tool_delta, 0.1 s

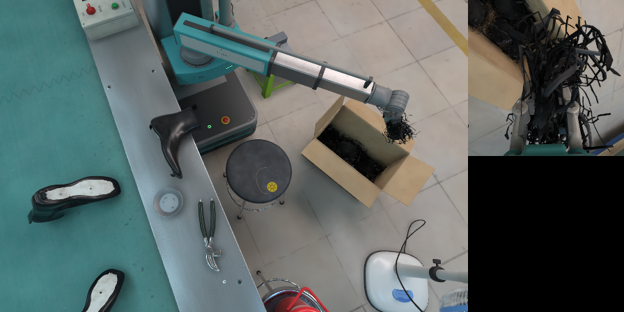R 668 1113 530, 38 92 8, 90 -39 18, 19. Camera 1745, 0 95 31, 100 0 0

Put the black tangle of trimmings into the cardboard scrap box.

R500490525498500500491
